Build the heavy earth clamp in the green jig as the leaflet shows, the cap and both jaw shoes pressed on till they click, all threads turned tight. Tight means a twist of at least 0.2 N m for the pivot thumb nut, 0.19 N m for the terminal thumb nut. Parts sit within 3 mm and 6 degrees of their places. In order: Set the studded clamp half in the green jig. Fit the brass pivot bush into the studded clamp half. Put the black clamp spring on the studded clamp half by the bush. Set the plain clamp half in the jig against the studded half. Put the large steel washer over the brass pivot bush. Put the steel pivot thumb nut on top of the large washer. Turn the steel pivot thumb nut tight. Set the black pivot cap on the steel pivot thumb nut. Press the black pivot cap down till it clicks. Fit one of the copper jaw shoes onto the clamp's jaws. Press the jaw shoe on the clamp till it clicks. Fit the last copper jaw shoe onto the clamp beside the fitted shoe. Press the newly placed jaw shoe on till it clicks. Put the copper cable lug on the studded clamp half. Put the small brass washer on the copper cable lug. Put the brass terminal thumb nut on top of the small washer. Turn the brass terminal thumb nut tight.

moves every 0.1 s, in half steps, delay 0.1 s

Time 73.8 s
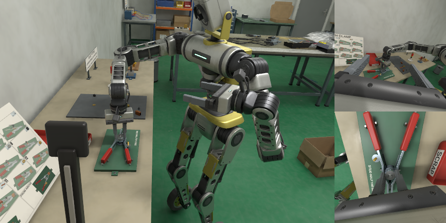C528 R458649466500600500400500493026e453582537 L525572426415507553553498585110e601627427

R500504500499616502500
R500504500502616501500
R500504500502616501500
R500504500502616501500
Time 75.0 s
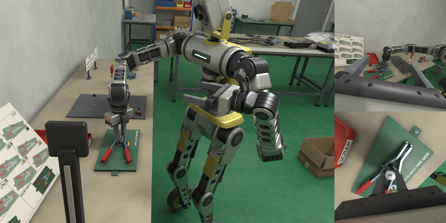C528 R458649466500600500577500564026e455589538 L525572426415507553553498585110e601627427

hold
R500504500500502500500
hold
hold
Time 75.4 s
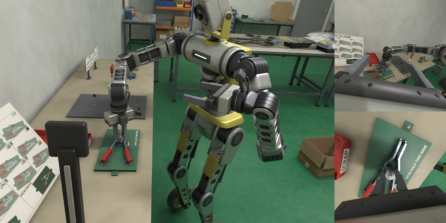C528 R458649466500600500580500560026e455589538 L525572426415507553553498585110e601627427

R500500500
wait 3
R500502500500498500510
R500504500500488500500
R502504501500450500500
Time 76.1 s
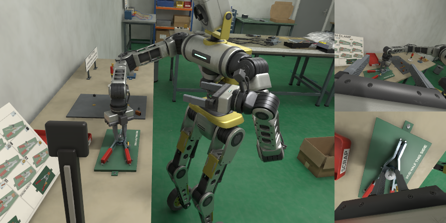C528 R458650466500600500579500561036e455589538 L525572426415507553553498585110e601627427

R502500501500410500500
R500500500500390500500
R500500500500384500500
R500500500500384500500
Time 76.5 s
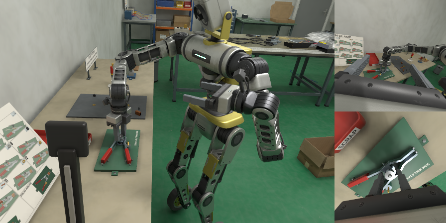C528 R458650466500600500534500594036e454588538 L525572426415507553553498585110e601627427

R500500500500384500500
R502502501501384498500
R500500500501382498500
R498500499500382500500
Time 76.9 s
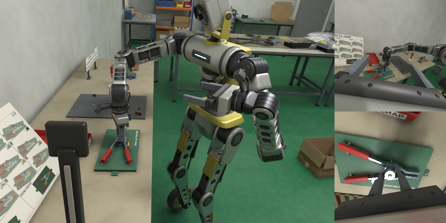C528 R458650466500600501449499586036e454585538 L525572426415507553553498585110e601627427

R500500500498384499500
R502500501500384497500
R500498500500382500500
R498498499500382500500
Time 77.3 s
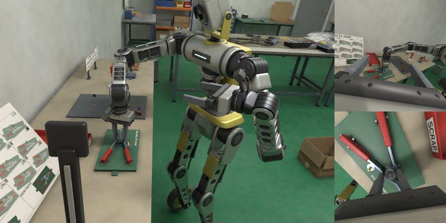C528 R458650467500600500401500515036e453583537 L525572426415507553553498585110e601627427

R500500500500384500500
R500502500501384498500
R500500500501384498500
R500500500498382499500
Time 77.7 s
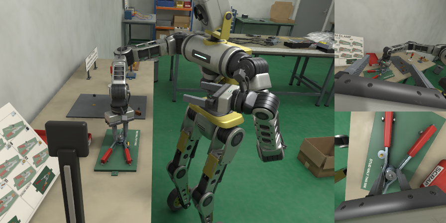C528 R458650466500600501426500433036e453581537 L525572426415507553553498585110e601627427

R500500500498382499500
R500500500500384500500
R500500500500384500500
R500500500501382498500
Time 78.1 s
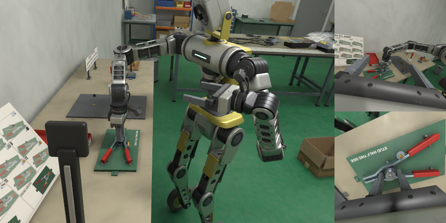C528 R458650466500600500515500401036e453579537 L525572426415507553553498585110e601627427

R500500500501382498500
R500500500500384500500
R500500500500392500500
R500500500500432500500
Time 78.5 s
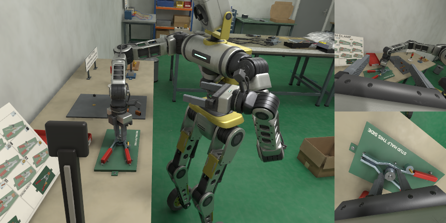C528 R458650466500600500580500440036e453578536 L525572426415507553553498585110e601627427

R500500500500476500500
hold
hold
R500500500500502500464
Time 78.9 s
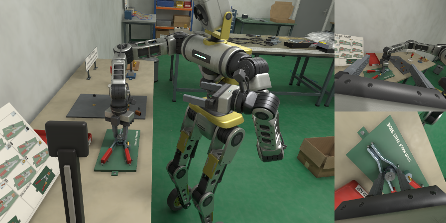C528 R458650466500600500594500467036e452578536 L525572426415507553553498585110e601627427

R500500500500512500500
R500500500500550500500
R501502498500590500500
R501502498500610500500
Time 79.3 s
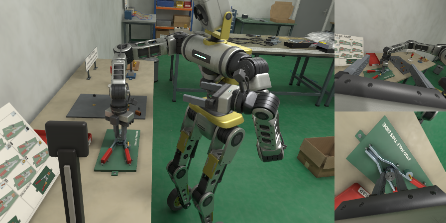C528 R458650466500600500588500452026e453578536 L525572426415507553553498585110e601627427

R501502498500616500500e500500500
R501502498500618500500
R501502498500618500500
R501502498500616500500
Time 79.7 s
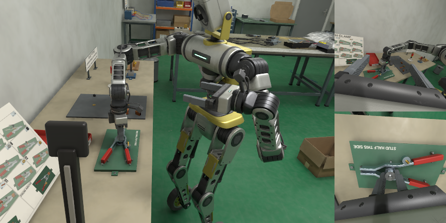C528 R459650466500600500521500402026e453579536 L525572426415507553553498585110e601627427

R501502498500616500500
R498502499500618500500
R498502499502618501500
R498502499502616501500
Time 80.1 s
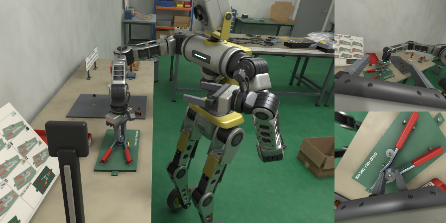C528 R459650466500600500429500429026e453581536 L525572426415507553553498585110e601627427

R498502499500616500500
R498502499500618500500
R498502499500618500500
R498502499500616500500
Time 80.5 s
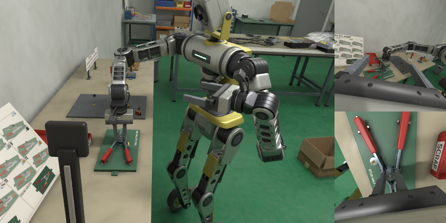C528 R458650466500600500400500510026e453583537 L525572426415507553553498585110e601627427

R499502502502616501500
R499502502502618501500
R499502502500618500500
R499502502500616500500
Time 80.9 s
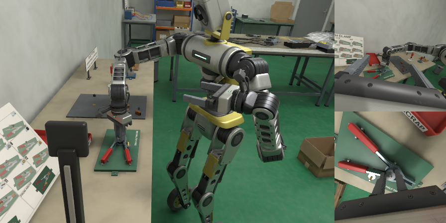C528 R458650466500600500444500583026e454585538 L525572426415507553553498585110e601627427

R499502502502616501500
R499502502502618501500
R499502502502618501500
R500502503502616501500
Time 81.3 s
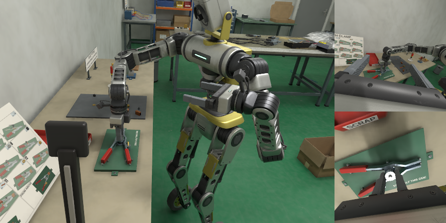C528 R458650466500600500529500596026e454588538 L525572426415507553553498585110e601627427

R502502501500608500500
R502502501500568500500
R500502500500524500500
hold
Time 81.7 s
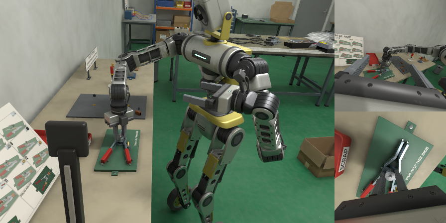C528 R458650466500600500579500562026e455590538 L525572426415507553553498585110e601627427

hold
R500502500501498498510
R500502500501488498500
R500502500500450500500
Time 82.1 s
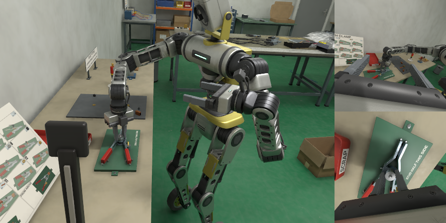C528 R458650466500600500579499561036e455590538 L525572426415507553553498585110e601627427

R501498498500410500500
R500498500500390500500
R500498500498384499500
R502498501498384499500
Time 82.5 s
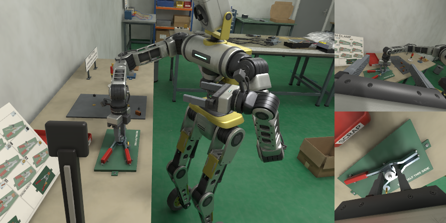C528 R458650466500600500523500597036e454588538 L525572426415507553553498585110e601627427

R501498498498384499500
R501498498500382500500
R500500500500382500500
R500500500500384500500
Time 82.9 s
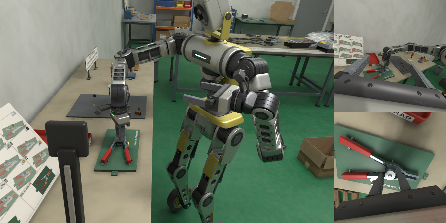C528 R458650466500600500439500580036e454586538 L525572426415507553553498585110e601627427

R500500500498384499500
R500500500498382499500
R499500502500382500500
R500500500500384500500
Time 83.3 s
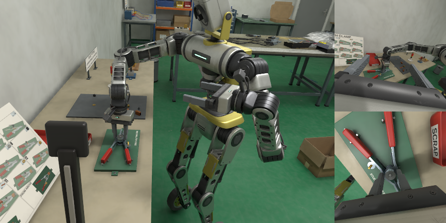C528 R458650466500600500400500492036e453583537 L525572426415507553553498585110e601627427

R501500498498384499500
R500500500501384498500
R497500500500384500500
R500500500498382499500
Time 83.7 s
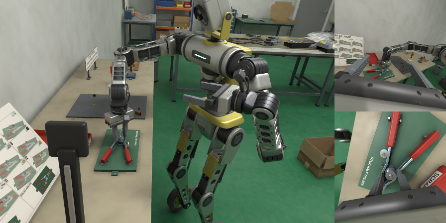C528 R458650466500600501433501425036e453582537 L525572426415507553553498585110e601627427

R500500500498382499500
R500500500500384500500
R500500500500384500500
R500500500500382500500
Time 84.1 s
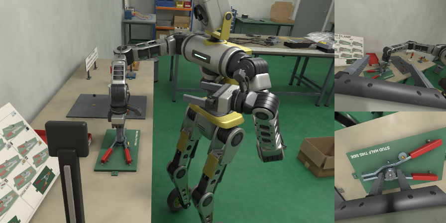C528 R458650466500600500526500404036e453580537 L525572426415507553553498585110e601627427

R500500500500382500500
R500500500501384498500
R500500500500392497500
R500500500498432499500e498488499
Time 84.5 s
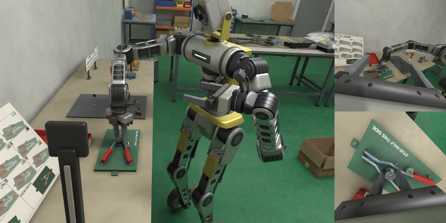C528 R458650466501600500590500457036e453579536 L525572426415507553553498585110e601627427

R500500500500476500500
hold
R500500500500500500500
R500500500500500500465
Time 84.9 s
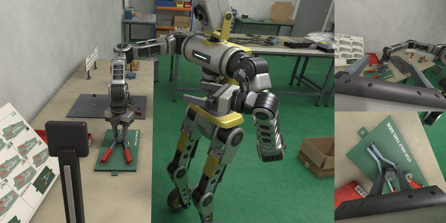C528 R458650466501600500594500467036e452577536 L525572426415507553553498585110e601627427

R500500500499502502500
R500500500499512502500
R500500500499550502500
R501500498500590500500
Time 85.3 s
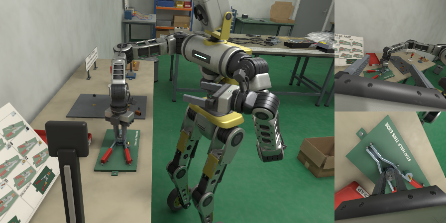C528 R458650466500600500588500452024e452578536 L525572426415507553553498585110e601627427

R501502498500610500500
R500502497500616500500
R500502500502618501500
R500502500502618501500
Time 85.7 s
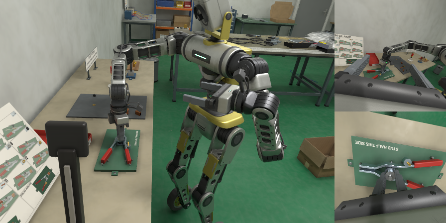C528 R458650466500600500532499405024e453579536 L525572426415507553553498585110e601627427

R500502500502618501500
R500502500502618501500
R498502499502616501500
R498502499502616501500
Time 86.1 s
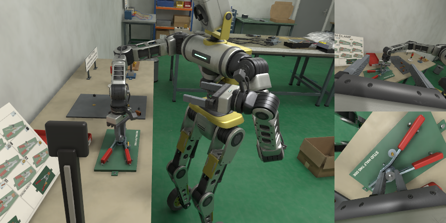C528 R458650466500600500447500415024e453580536 L525572426415507553553498585110e601627427

R500502500500618500500
R500502500500618500500
R500502500500616500500
R500502500500618500500
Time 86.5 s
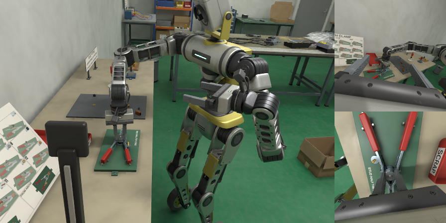C528 R458650466500600500400500498024e453583537 L525572426415507553553498585110e601627427

R499502502500618500500
R499502502500616500500
R499502502500616500500
R499502502500618500500
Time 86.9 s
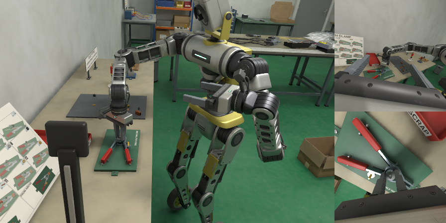C528 R458650466500600500427500569024e453584537 L525572426415507553553498585110e601627427

R499502502500618500500
R499502502502618501500
R499502502502618501500
R500502500500616500500
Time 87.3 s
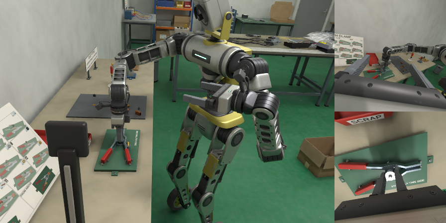C528 R458650466500600500508500600024e454587538 L525572426415507553553498585110e601627427

R500502500500616500500
R502502501502610501500
R500502500502568501500
R500502500500524500500
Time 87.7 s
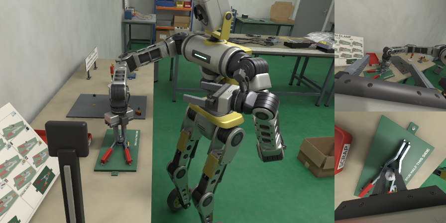C528 R458650466500600500579500561024e455590538 L525572426415507553553498585110e601627427

hold
hold
R500502500500498500512
R500502500500488500500
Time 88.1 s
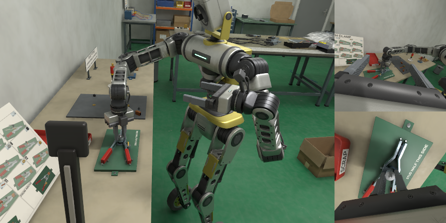C528 R458650466500600500580500560024e455590538 L525572426415507553553498585110e601627427

R500500500500448500500
R500498500498410499500
R500498500500390497500
R500498500500384500500
